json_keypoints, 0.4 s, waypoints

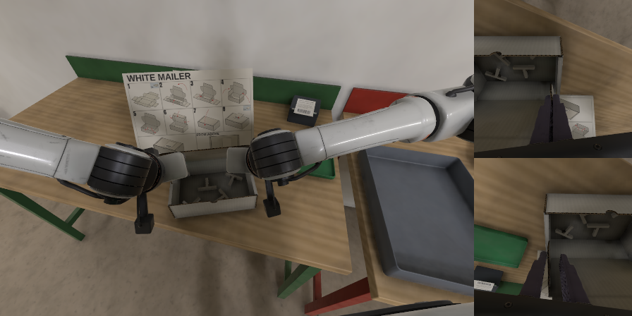R 484 -91 142, 60 0 -80, 10 99 8, 25. L 483 117 142, 60 0 -80, -12 99 -9, 2. Base. Head -8 48. Camera 148 -11 554, 66 -9 -74, -14 -99 0
{"right": {"points": [411.7, -91.1, 237.8, 481.5, -113.1, 140.1, 486.1, -68.8, 143.7]}, "left": {"points": [411.2, 116.9, 238.3, 481.7, 127.8, 141.2, 484.3, 106.3, 143.0]}, "base": [0.0, 0.0, 0.000], "head": [-0.139, 0.839]}

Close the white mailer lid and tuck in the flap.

{"right": {"points": [396.5, -94.8, 258.1, 466.0, -116.0, 160.0, 470.5, -71.6, 163.8]}, "left": {"points": [411.7, 116.1, 238.8, 482.8, 126.7, 142.2, 485.2, 107.0, 143.8]}, "head": [-0.142, 0.839]}
